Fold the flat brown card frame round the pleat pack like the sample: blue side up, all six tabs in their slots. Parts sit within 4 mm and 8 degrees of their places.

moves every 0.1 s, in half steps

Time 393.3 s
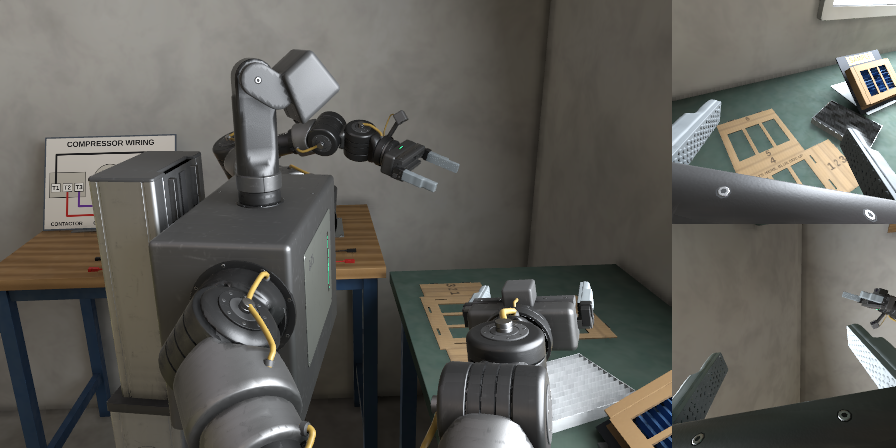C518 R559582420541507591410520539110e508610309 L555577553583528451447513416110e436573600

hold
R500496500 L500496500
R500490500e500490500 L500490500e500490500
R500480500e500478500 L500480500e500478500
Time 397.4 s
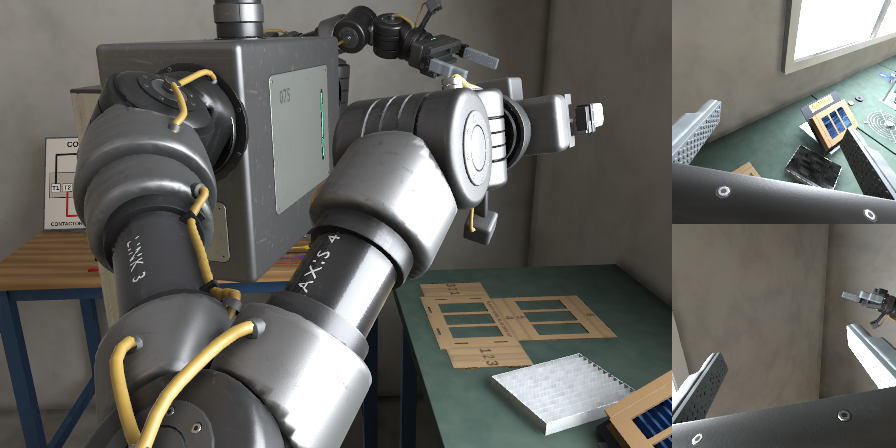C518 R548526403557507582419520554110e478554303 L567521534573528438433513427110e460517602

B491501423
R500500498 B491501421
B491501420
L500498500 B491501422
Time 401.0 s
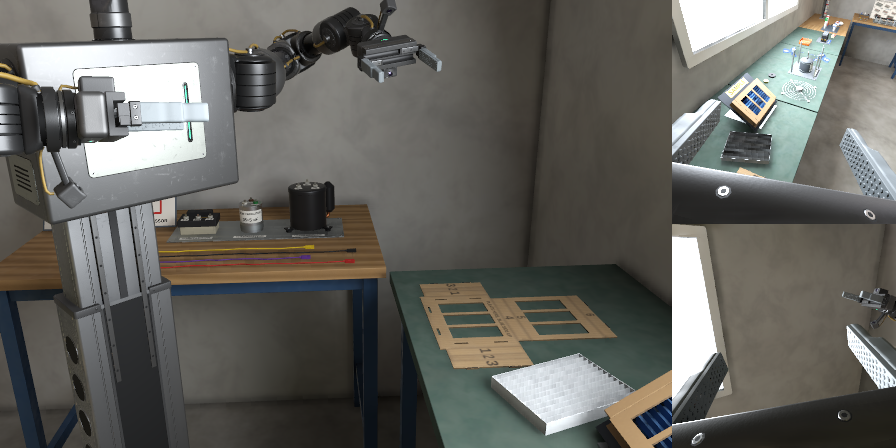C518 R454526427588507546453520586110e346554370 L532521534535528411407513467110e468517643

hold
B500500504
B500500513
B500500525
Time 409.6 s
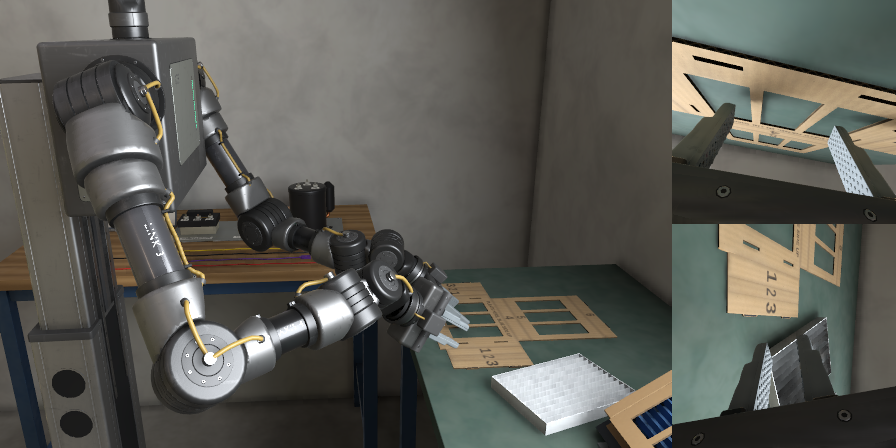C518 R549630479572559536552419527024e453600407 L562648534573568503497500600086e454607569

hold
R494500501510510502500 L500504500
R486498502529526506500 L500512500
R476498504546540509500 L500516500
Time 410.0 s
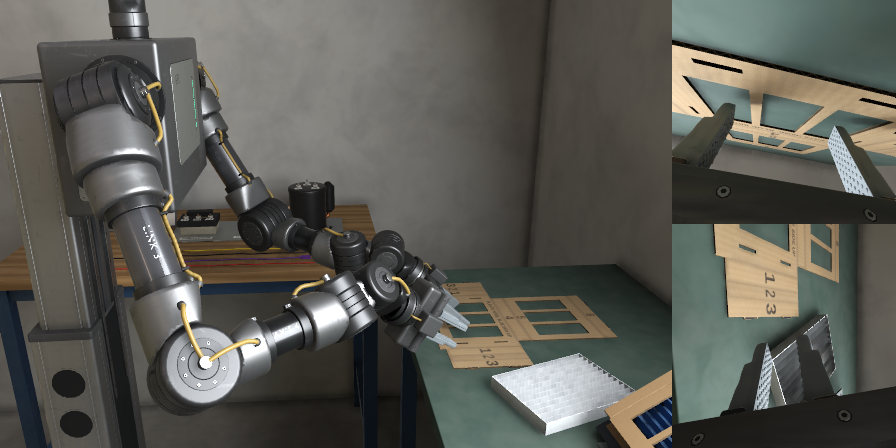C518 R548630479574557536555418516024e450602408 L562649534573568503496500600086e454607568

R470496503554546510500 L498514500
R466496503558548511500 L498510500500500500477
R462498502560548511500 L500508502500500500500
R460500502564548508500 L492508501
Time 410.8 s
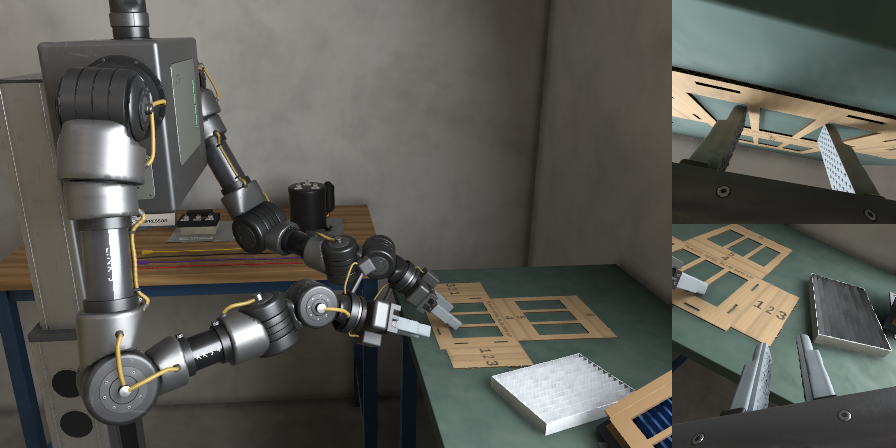C518 R533629480587541527545454423024e416617427 L558650534575566503497500600067e450610570

R446494502578540504500 L439504497
R446498504579538502500 L443504499
R446500506579536502500 L445504498
R447506508581534499500e421490551 L449502500
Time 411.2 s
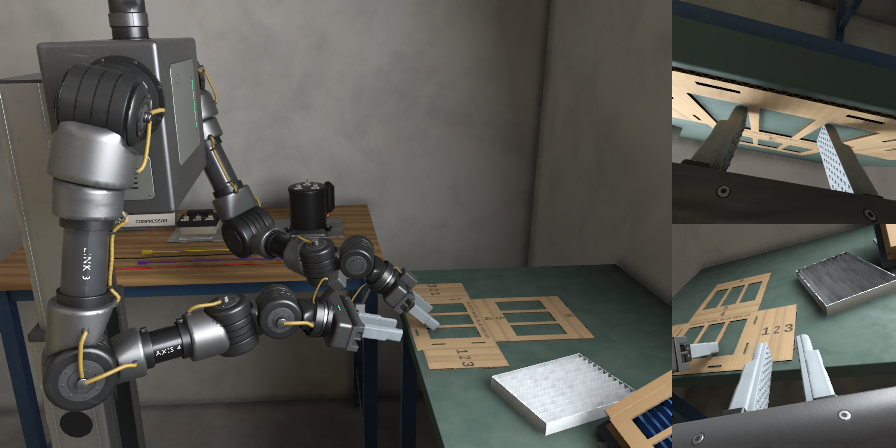C518 R520629481594529520518512402024e398617439 L545650533574567502497500600065e443613574

R451514510581532497500 L455502499
R459530512581528497500 L471502498
R474540514580524496500 L488502500
R490546516578522496500 L498502500500500500513
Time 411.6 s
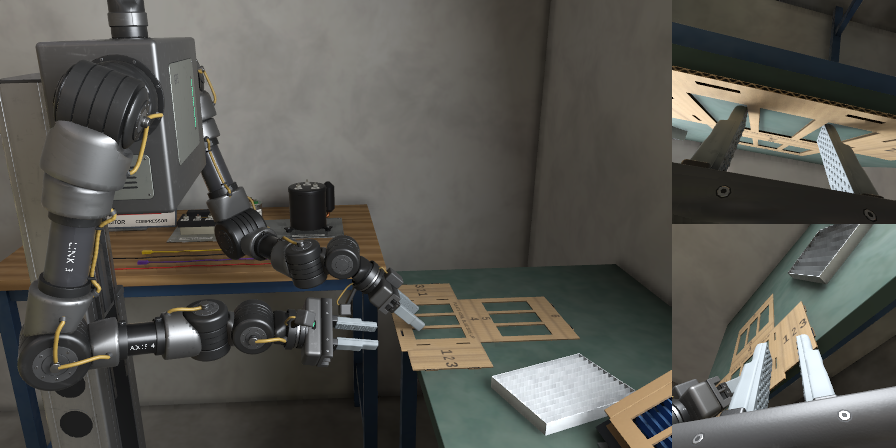C518 R512633483598517514500563422024e387615449 L539650533574568502497500600065e439615575

R500548514578520494500
R504548514576518492500 L498490500
R506546513574514492500 L496468503
R508542513572512493500 L487450508496496499500
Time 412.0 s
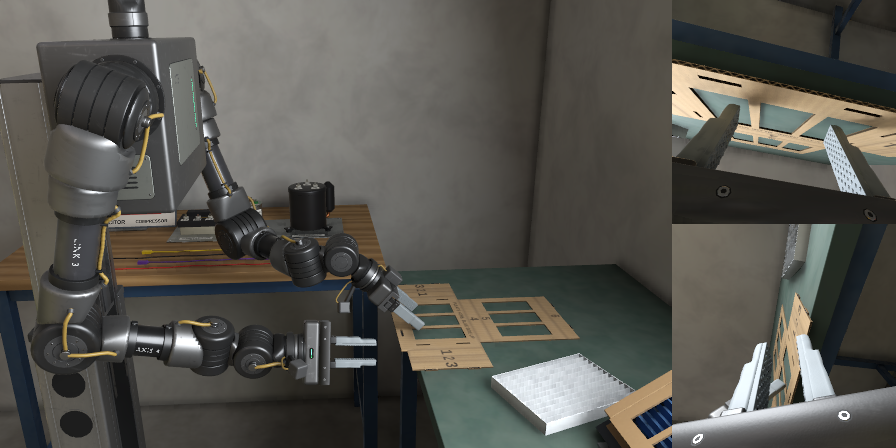C518 R512643486600507507496594466024e388615460 L538647533574568502497500600078e439615576

R510538511566510492500 L475444522489488494500
R514534510549506492500 L460458543475478484500e459516537
R519528507 L447480565459466472500e416526556
R523520506 L438498581444460464490e384526571
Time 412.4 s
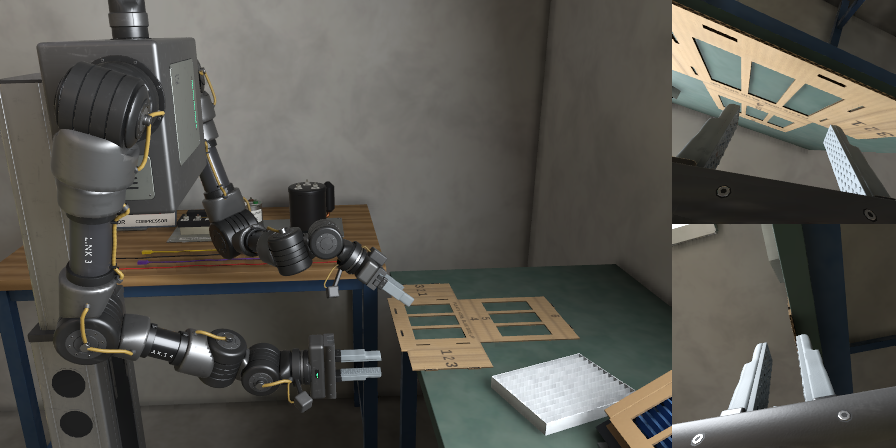C518 R515650488600500504500600500024e393616468 L531639541580560502484518597078e432617583

R525510504 L434502585435458460500e374516576
R518504501 L433502587428460457477e376504584
R510500500 L433504587424464455500e385494583
L438512585422470456480e401486576
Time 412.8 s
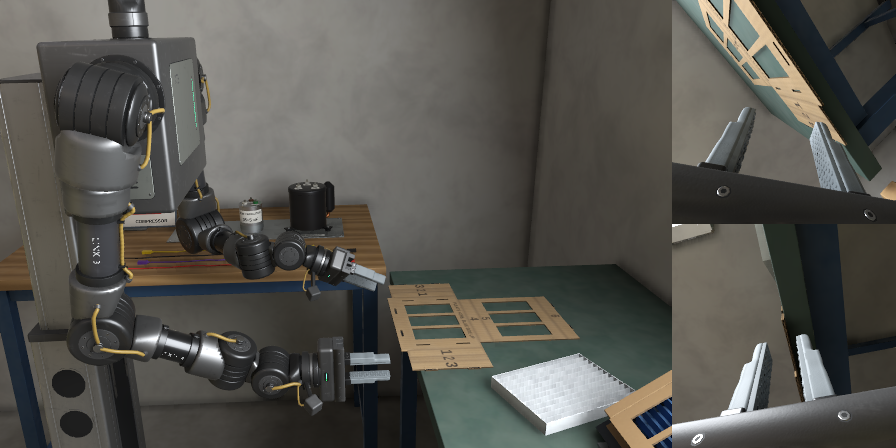C518 R519652488600500504500600500024e397617468 L518640558593537503472566570051e407619599

R500500500 L446526581422476456500
L465540572422484458486
L487554557425490461500
L512552541436494467500
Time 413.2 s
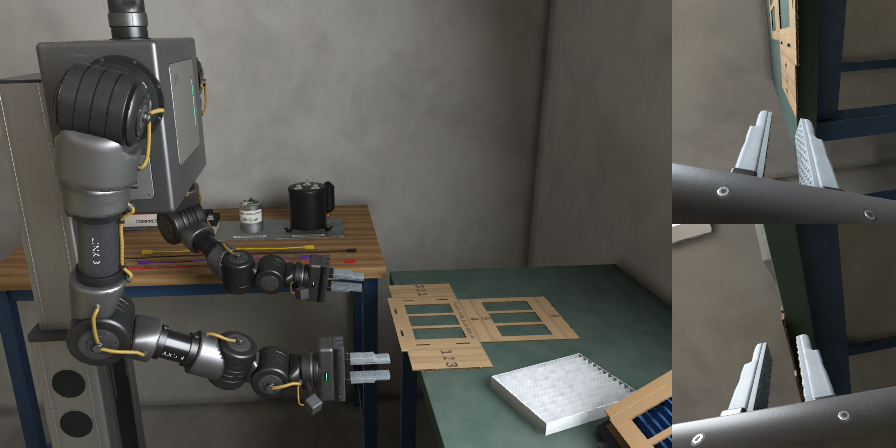C518 R519652489600500504500600500024e397617468 L510645572599513503487595528023e396617606

L532536521456496479500
L536516511476498488500
L521506503489500494500
hold
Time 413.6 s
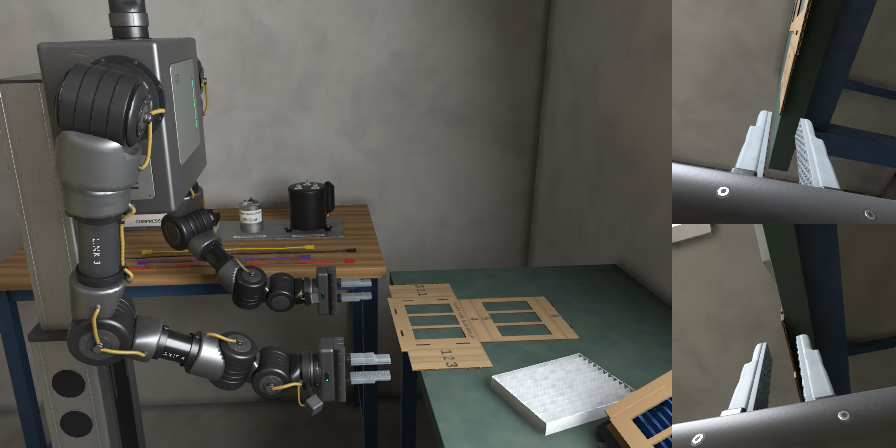C518 R519652488600500504500600500024e397617468 L516652576600499503501600500023e400618601

hold
hold
R494498499502500500500 L490498500502500502500
R488498498 L480494499507500503500
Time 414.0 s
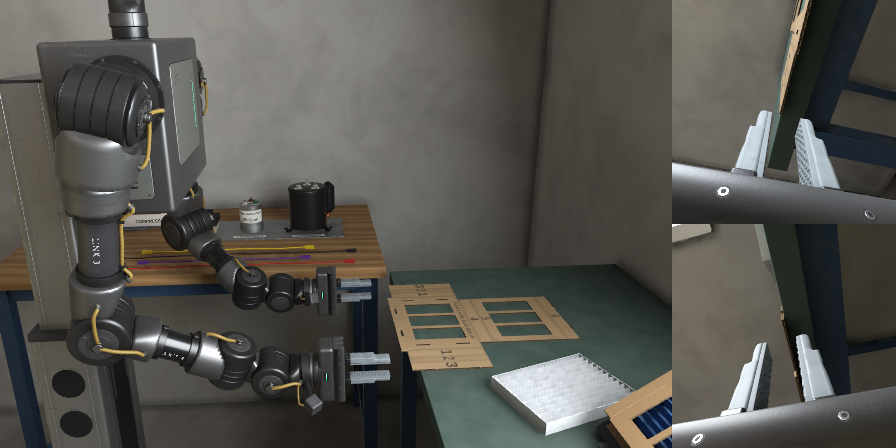C518 R519652489600500504500600500024e397617468 L516652576600499503501600500023e400618601

R479494497 L471490494528502508500e482492527
R477490497496500501500 L472484490552504512500e488490538
R481486495476498504500 L483476482571508515500e497488543
R485482494455494507500 L492470477579512516500e504490540
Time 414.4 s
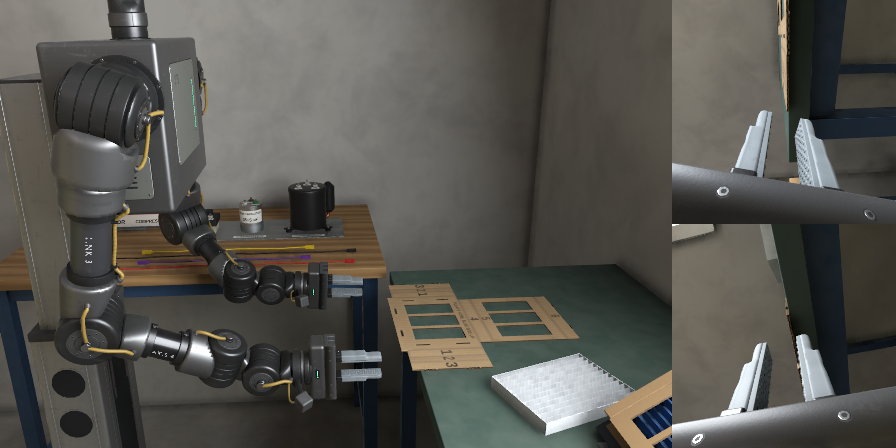C518 R515650488600500504500600498024e392616467 L510649575600505502495597525023e397616608

R489474492436490508500 L500464472586516517500e514490538
R491472491431488509500 L503464467590518516500e521492531
R493470491426486508500 L511466464591522514500e532496521
R493468491424484508500 L518470461593526514509e540498512
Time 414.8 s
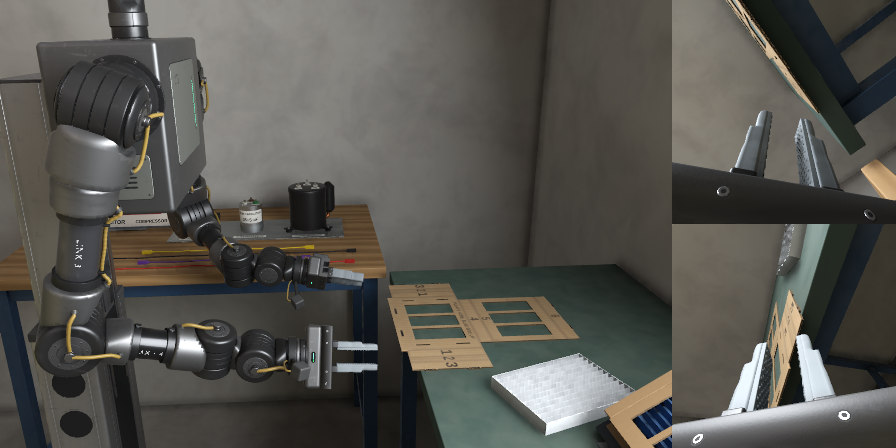C518 R513644486599510510496586449024e388616457 L511642568598518497492558581023e401615614

R494468491422480506500 L526476457595528513500e549500504
R498464490420478504500 L529480455595532513520e558502497
R500466490419474503500 L533484452593536512500e564502494
R504466489419472503500 L535486452593538512510e567500491
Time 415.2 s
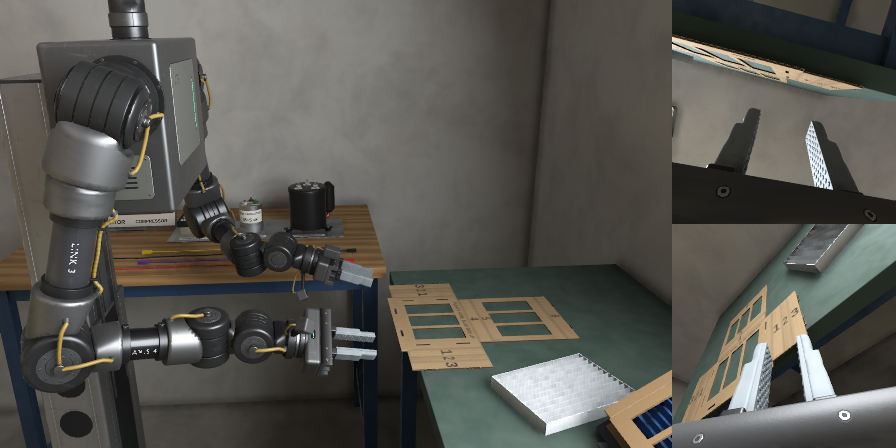C518 R512638484596521516504546411024e389616446 L516638559595531492510496599043e412615614

R512468486419470501500 L537486454593542510500
R518472487421466500500 L537486454588544508511
R526478488421464498500 L535486454586546507500
R531486491420462496500 L535488454584548507511
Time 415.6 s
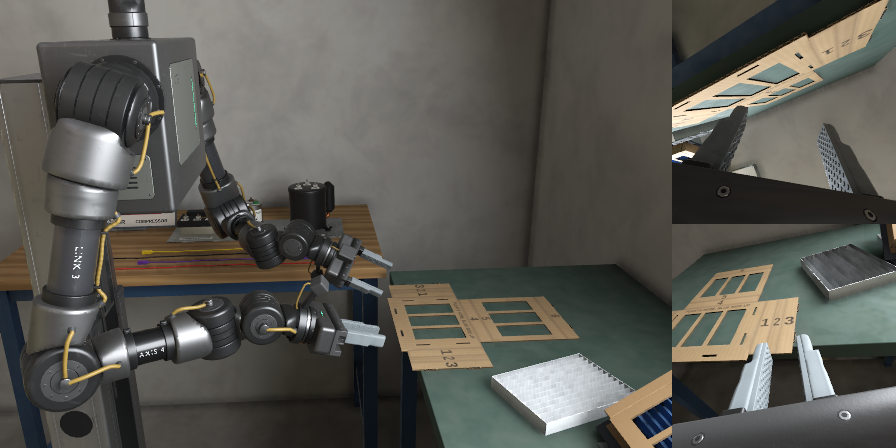C518 R515632482592533523527492404024e396616433 L524635549589543488538440571065e427614612

R535494492424460496500 L534488456580548506500e585478499
R536496494424458496500 L532488457576550504508
R535500492426456493500 L530488457569550503500
R532502495430456493500 L530488461561548503500
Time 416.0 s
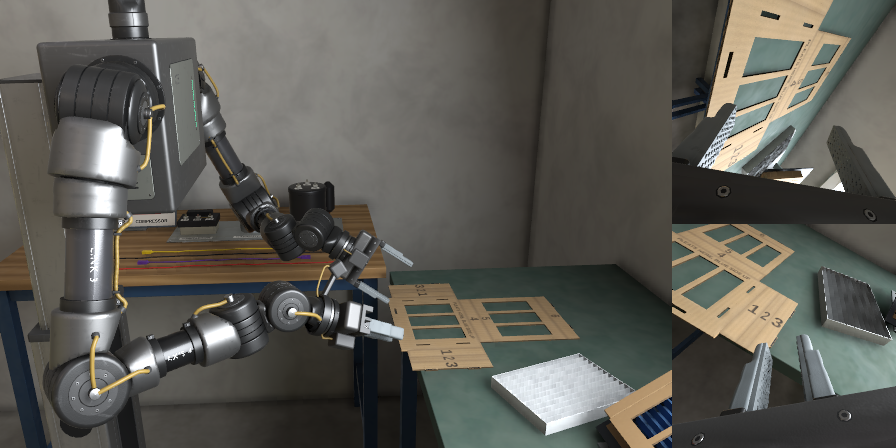C518 R522631480586543528550445433024e411615422 L530632541583553484556418514084e444609611

R530504495434454492500 L529488463543534501500
R528502496436454492500 L526490470524518500500
R525504494440454491500 L514498484508508501500
R522504497442452489500 L504504501
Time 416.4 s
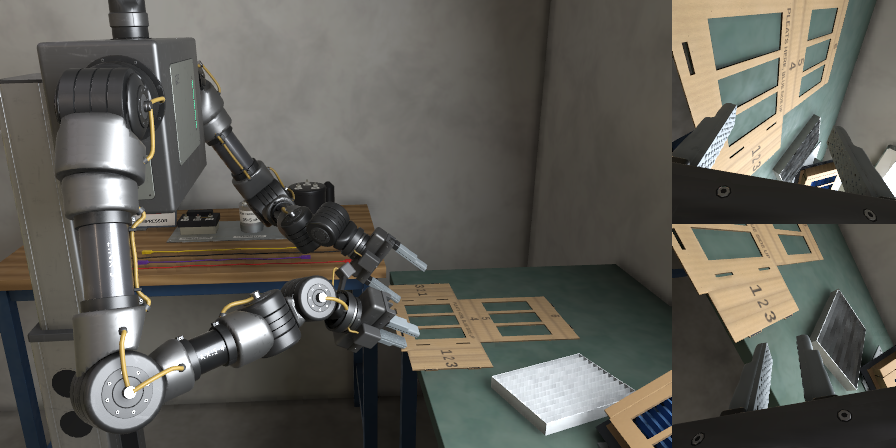C518 R528632479579552533559421483024e427609410 L535631535580558482556418487084e452605609

R518502497446452488500 L495508517
R514502500454456491500 L491510520
R510502498471472494500 L492508513
L497502505
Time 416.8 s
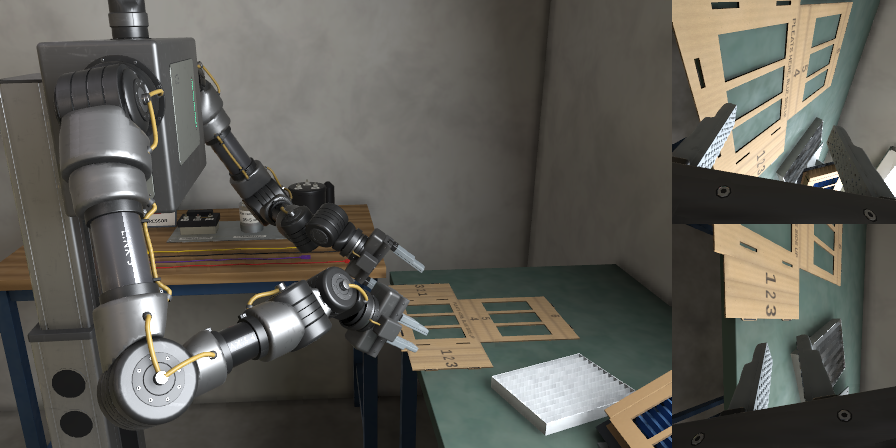C518 R531632479572558537552419525024e439602402 L534633538580558482556418487084e450606612

R498500500
hold
hold
L500500500
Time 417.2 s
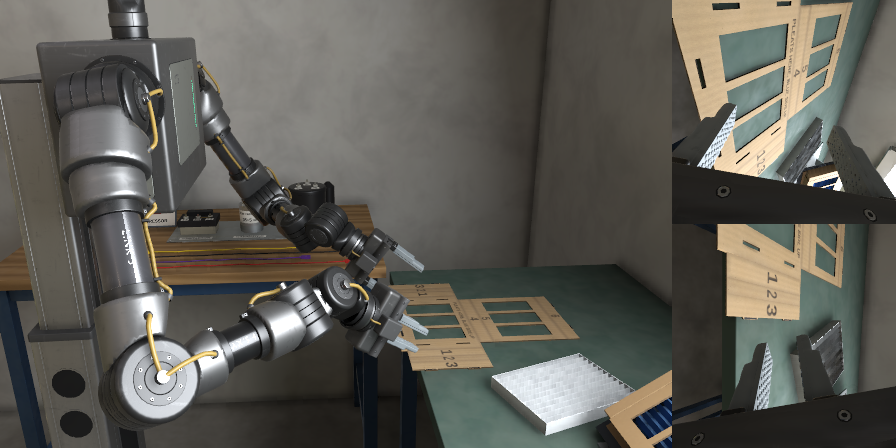C518 R531632479572558537552419526024e439602402 L534632538580558482556418487084e450605612

L502502500496496503500
L506506497477478508500
L509512493455458513500
L515516490442442517500
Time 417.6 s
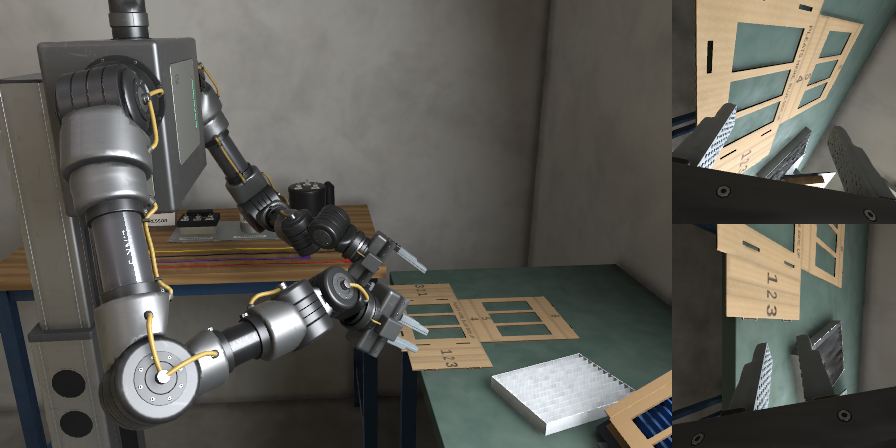C518 R531632479572559537552419526024e439602402 L535634537579559484561421508084e447608607

L519520489436436518500
L522524486432432519500
L522528486432430517500
L520528489433428513500
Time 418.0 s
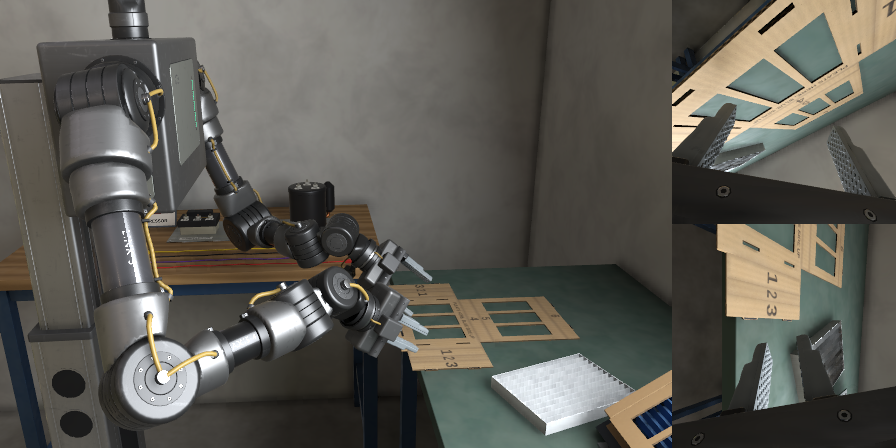C518 R531632479572559537552419526024e439602402 L540638535577564492551447567084e442614589

L519532489435426510500
L513532492439428510500
L506532497444436507500e489496429
L502530500456450505500e496496464
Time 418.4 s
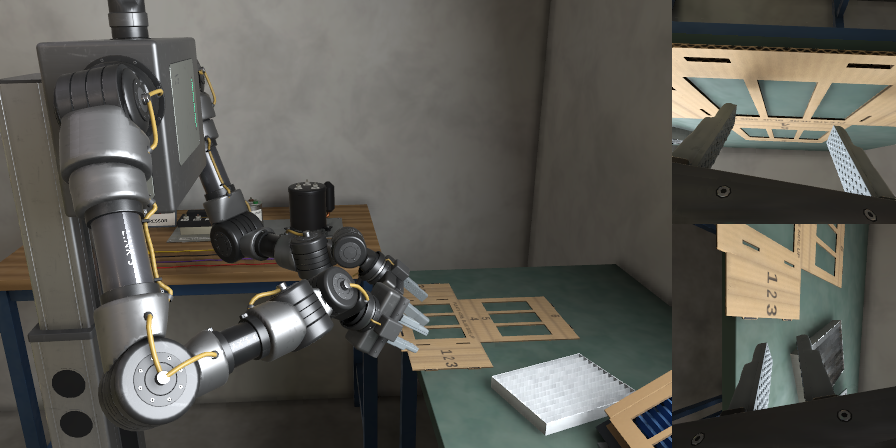C518 R531632479572558537552419526024e439602402 L542645533574567501506491599084e438614570

L500524502472468502500e505496491
L500512502486484500500e506498499
hold
hold
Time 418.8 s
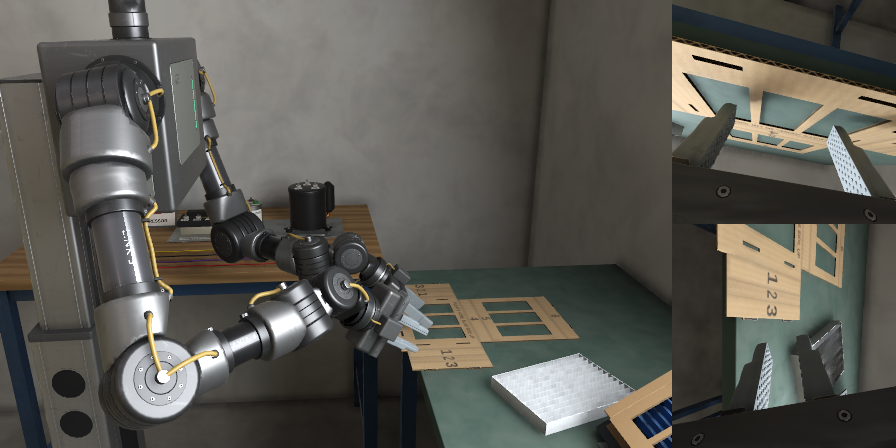C518 R531632479572559537552419526024e439602402 L542648533573568503496500600084e438614569

hold
R494498501519518505500 L500508500
R488498504540536508500 L500516500
R481498505552546510500 L498516500
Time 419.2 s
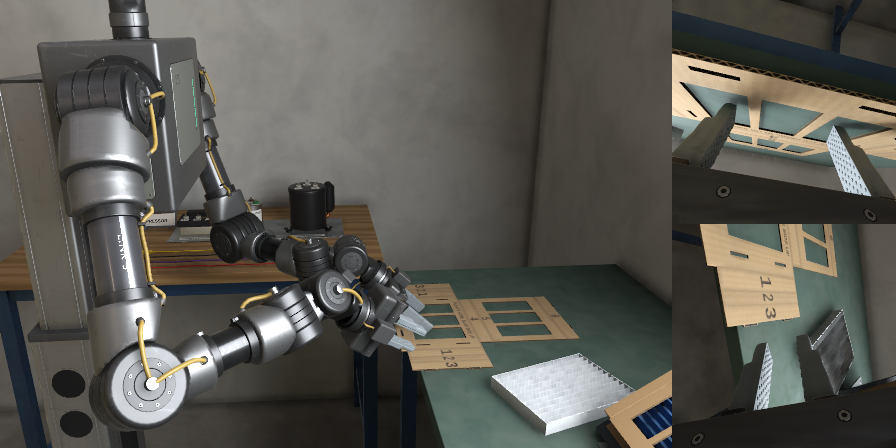C518 R530632479576555536558419503024e434605404 L543650533573568503496500600084e438614568

R476496504554546510500 L498510500500500500479
R476496502558548511500 L498510500
R476496504562548510500
R472498504566548510500 L492508499
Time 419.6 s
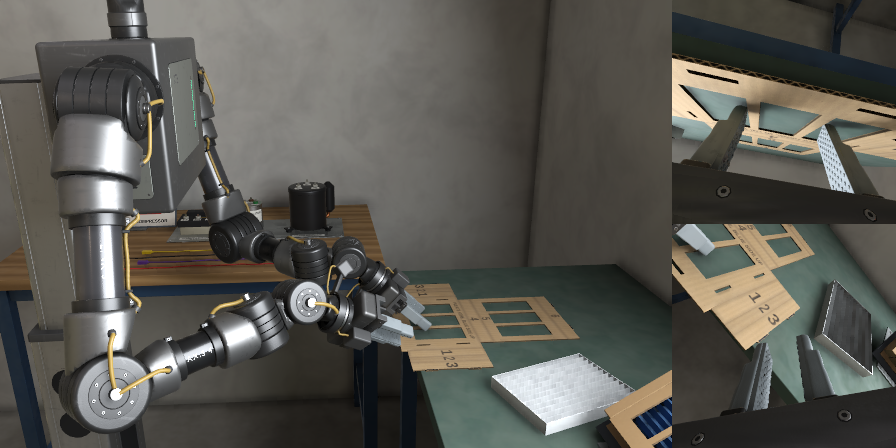C518 R524631480583547531556433451024e420612415 L542650533574567503496500600065e438614568

R470498505568546508500 L486506500
R469498507570544505500 L478506501
R465498508574544505500 L476506500
R463502508576542504500 L484506501
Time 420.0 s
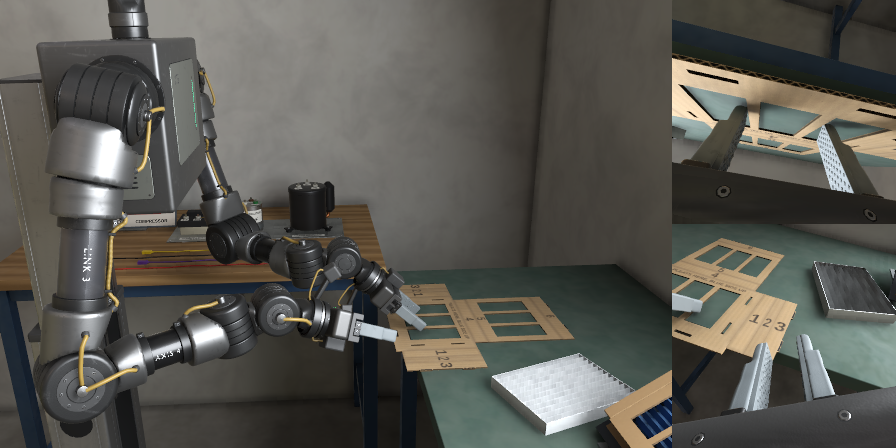C518 R518631481590537525536472411024e403616428 L539650533574567503496500600065e436615569

R467508509578540504500 L492506501500500502513
R473518510577536502500
R478526514579534500500 L496502501
R486532512581532499500 L495482493
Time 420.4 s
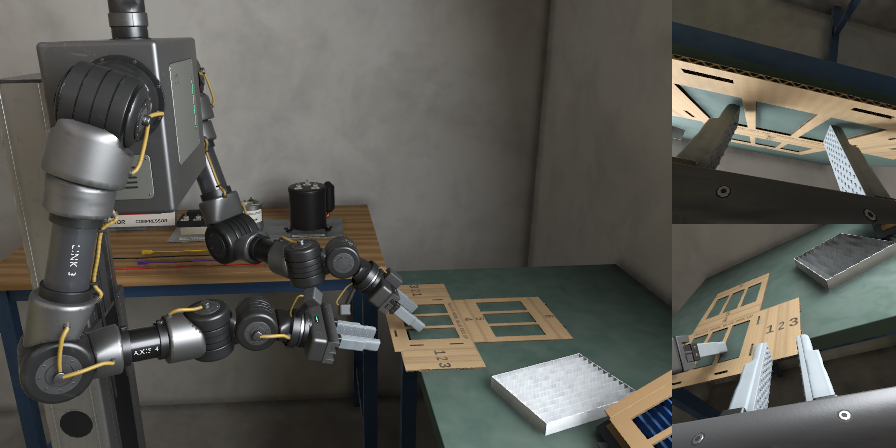C518 R512635484595526519512525404024e391616440 L539650533574568503496500600078e435615569

R494534511581530499500 L491460497498500502500
R498534510581526497500 L480444515493494497500
R502534510578524496500 L465450536484484488500
R504534512578522494500 L452470556466472477500e426522542
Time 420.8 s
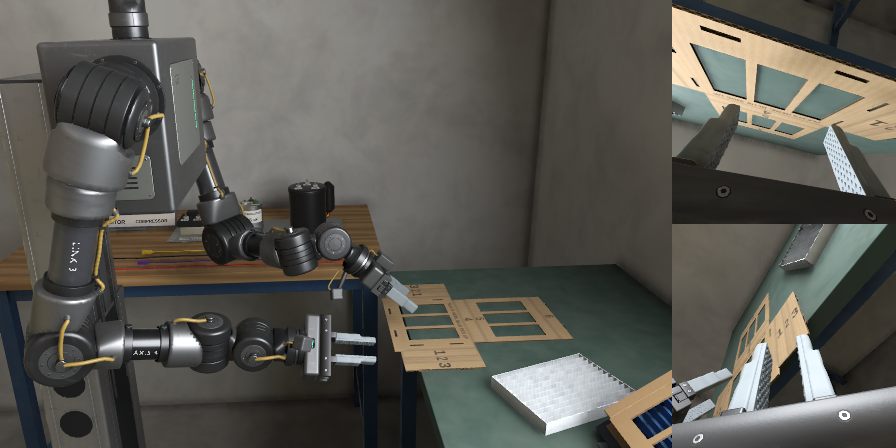C518 R512642485598515512497573432024e388616451 L533640537577564503489508599078e432616571

R506532511578518492500 L444488571450462467490e394526557
R507530509576516492500 L436500583439458461500e374520574
R507530507572514493500 L433502587433458458473e371510579
R509526507568512493500 L432504586426462457500e378496584
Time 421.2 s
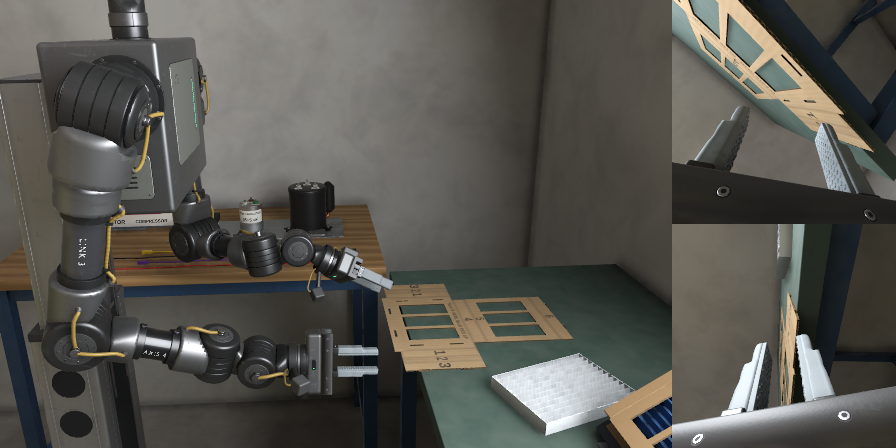C518 R513648487600504506497597478024e390616462 L521640554590544504471553580054e409620585

R513524506560508493500 L434506585424468455473e389488580
R519518505538504494500 L442518584422474456500e408482573
R521514505 L454532578422480456487e433484553
R523506503 L476548565423486459500
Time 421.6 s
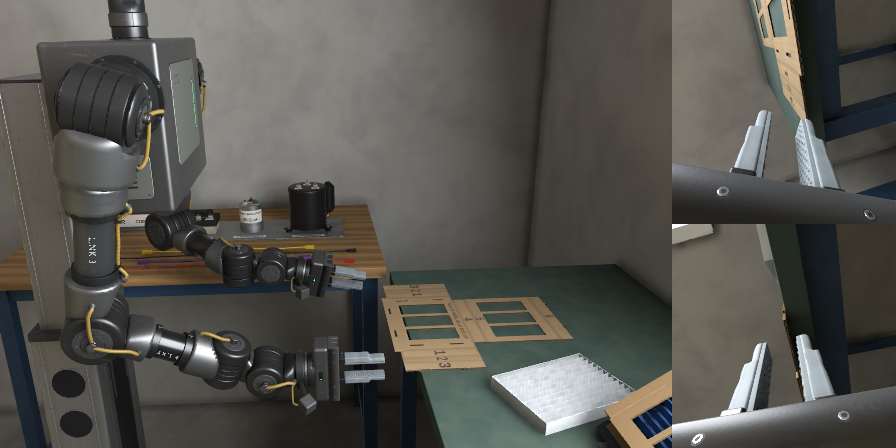C518 R517652488600500504500600500024e395617468 L510644570599517504483592534024e391617599

R518504501 L498554549429492463500
R512502498 L523544531447496472500
L537526516465498481500
L530510508483498493500
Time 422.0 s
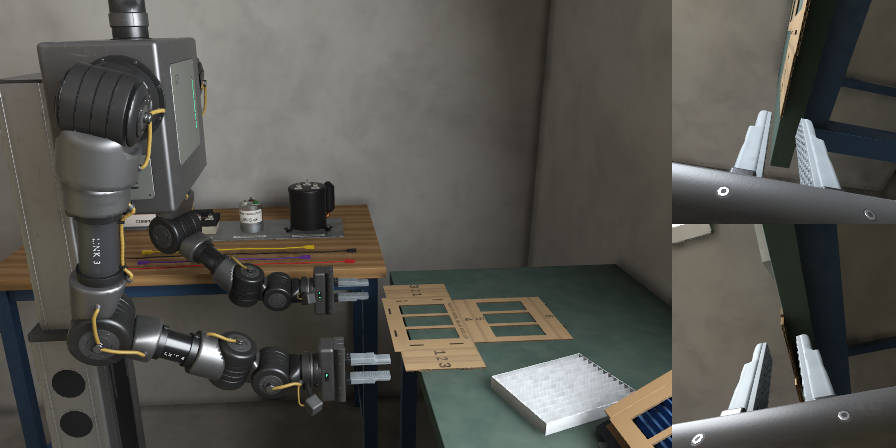C518 R519652488600500504500600500024e397617468 L515652576600500504500600501024e394618596

hold
L500500500500500500500
hold
hold
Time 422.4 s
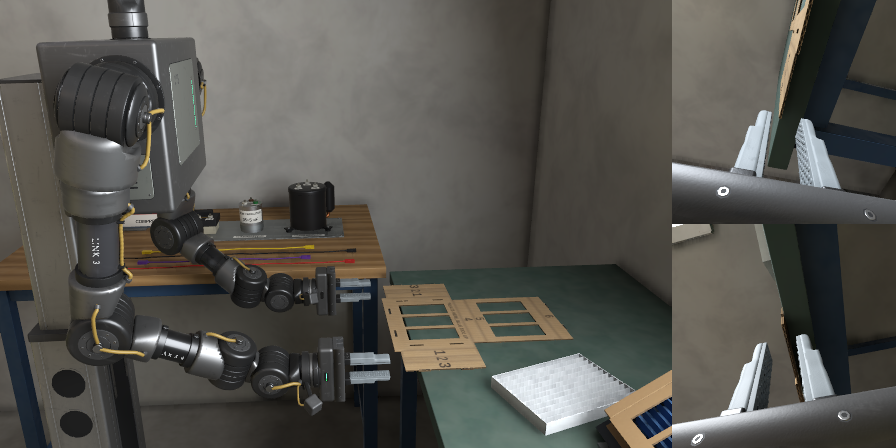C518 R519652488600500504500600500024e397617468 L516652576600500504500600500024e396619595

hold
R524500500 L524500500
R549500500 L549500500
R565500502 L565502502
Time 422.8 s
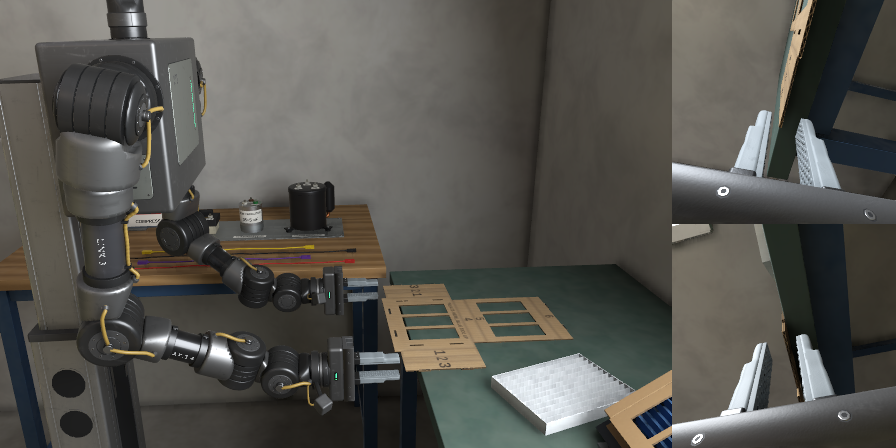C518 R523652488600500504500600500024e401618468 L520652576600499504501600500024e400619594

R563502502 L561504501
R538500500 L536500500
R514498500500500500476 L512498500500500502476
hold
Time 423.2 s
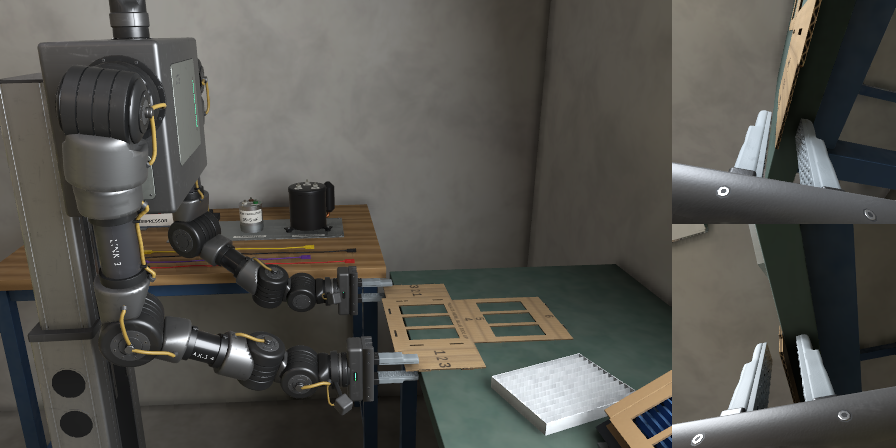C518 R532652489600500504500600500024e409619469 L528652576600500504500600500018e407620593

L498500500500500500500
hold
R500502500 L500506500
hold
